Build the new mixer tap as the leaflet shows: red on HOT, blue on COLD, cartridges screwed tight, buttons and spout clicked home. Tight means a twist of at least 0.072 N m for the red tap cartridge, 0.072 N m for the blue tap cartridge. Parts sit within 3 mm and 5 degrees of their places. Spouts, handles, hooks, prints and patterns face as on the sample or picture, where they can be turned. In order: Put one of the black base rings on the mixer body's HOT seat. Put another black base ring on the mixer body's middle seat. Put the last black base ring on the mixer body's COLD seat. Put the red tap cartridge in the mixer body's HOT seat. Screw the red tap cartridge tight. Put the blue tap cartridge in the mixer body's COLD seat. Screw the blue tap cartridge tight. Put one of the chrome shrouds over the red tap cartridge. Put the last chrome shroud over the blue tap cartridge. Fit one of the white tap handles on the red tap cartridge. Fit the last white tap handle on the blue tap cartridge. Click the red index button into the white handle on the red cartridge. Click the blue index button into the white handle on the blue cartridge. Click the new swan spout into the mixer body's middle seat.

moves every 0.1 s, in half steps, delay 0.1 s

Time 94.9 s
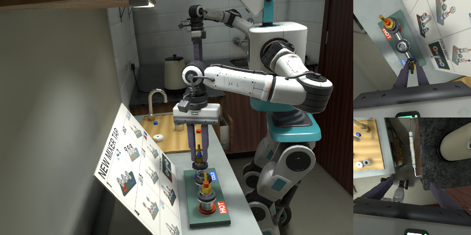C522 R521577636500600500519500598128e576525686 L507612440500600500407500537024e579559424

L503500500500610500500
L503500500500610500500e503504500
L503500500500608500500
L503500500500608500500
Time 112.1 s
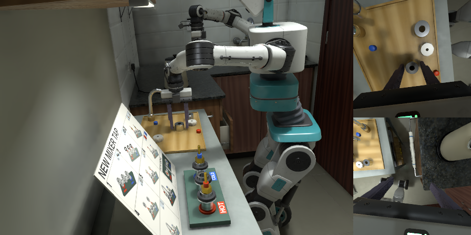C522 R521577636500600500519500598128e576525686 L491628539500600500600500496057e513538472

hold
hold
L500498500
L501484496
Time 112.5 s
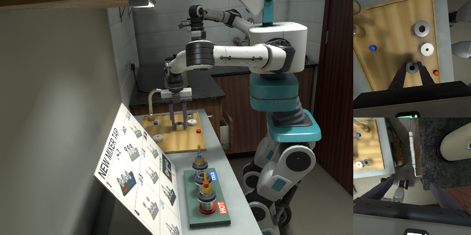C522 R521577636500600500519500598128e576525686 L491628539500600500600500496041e513538472

L502468489500500500495
L505460467e520480465
L509456441e533478444
L510458419e546484426
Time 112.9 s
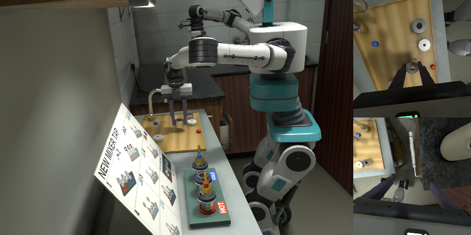C522 R521577636500600500519500598128e576525686 L491621534500600500600500496041e516535468

L513462407e555492423
L514466403
L514470403
L515470401
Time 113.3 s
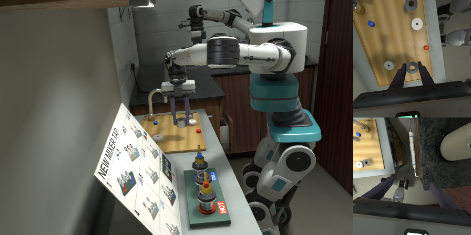C522 R521577636500600500519500598128e576526686 L494613514500600501600500497041e528533450

L514470400
L512470401
L512472401
L514472400
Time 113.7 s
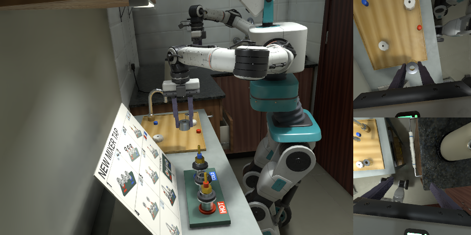C522 R521577636500600500519500598128e576526686 L497606492500600501600500496041e544539436

L514470400
L514470400
L512472401
L512472401
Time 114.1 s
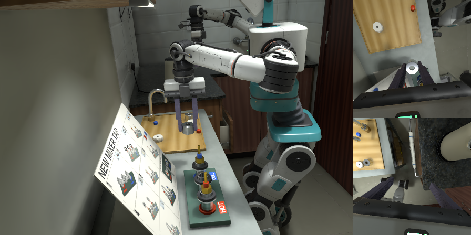C522 R521577636500600500519500598128e576526686 L500600470500600501600500496041e559546428

L512470401
L512470399
L512472401
L510474416
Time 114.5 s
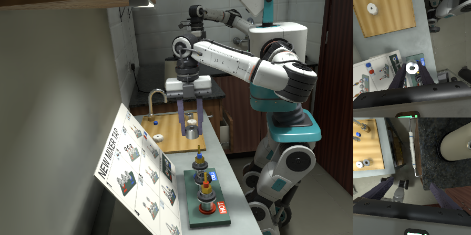C522 R521577636500600500519500598128e576526686 L504593448501600501600500496041e569552425

L508478430
L507480434
Re502500501 L508480427e515490498
Re502500501 L509482420e518480497
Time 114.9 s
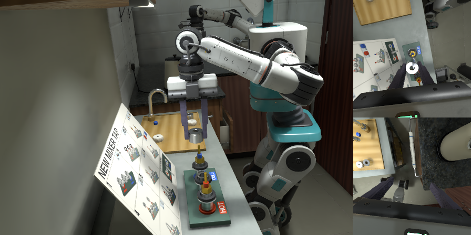C522 R521577636500600500519500598128e576526686 L506589432500600501600500496041e572554424

L510488416e514484496
L510494413e508494497
L509506426e507500498
L507522450e510504498
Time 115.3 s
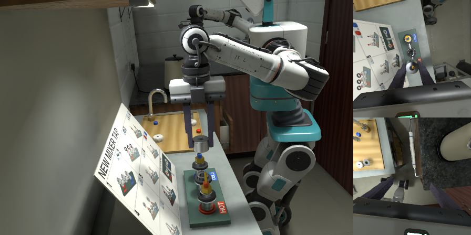C522 R521577636500600500519500598128e576525686 L508587414501600501600499496041e575550424

L504526474e513504498
L502520491e510502498
L498510499e504500498
Le503498500
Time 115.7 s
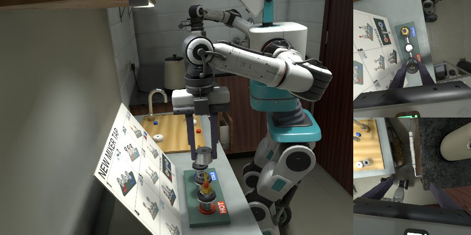C522 R521577636500600500519500598128e576526686 L509591409501600500600499497041e577551424

L499500502
hold
hold
hold
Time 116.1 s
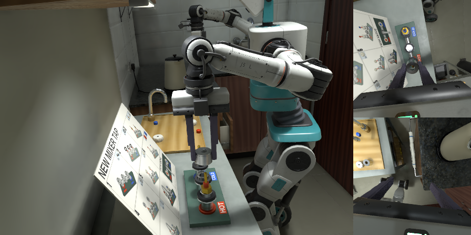C522 R521577636500600500519500598128e576525686 L509592409501600500600499497041e577550424

L501510490
L502522480
L501536477502500501500
L500544482500500503500
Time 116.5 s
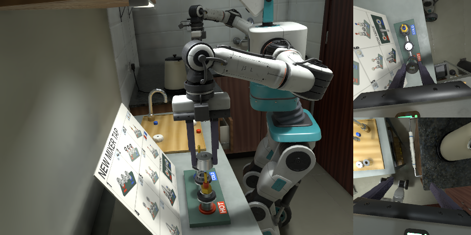C522 R521577636500600500519500598128e576525686 L509595406501600500600499496041e578551424

L501550490
L500550497
L500544500
L500536500
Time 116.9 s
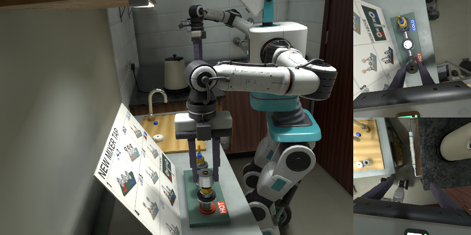C522 R521577636500600500519500598128e576525686 L509606404500600500600500496041e580551424

L500528500
L500522500
L500518500
L500514500
